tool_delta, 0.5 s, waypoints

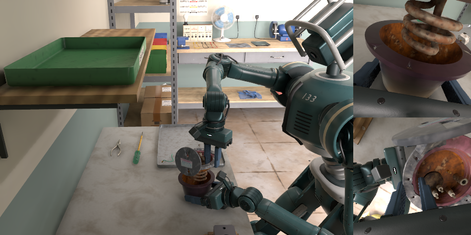R 112 544 905, 0 100 0, -82 0 58, 23. L 69 680 935, -74 28 61, 64 -1 77, 97. Base. Camera 703, 0 39 92, 100 1 0

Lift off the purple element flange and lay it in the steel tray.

R500500472499500500477 L499500500500500500491
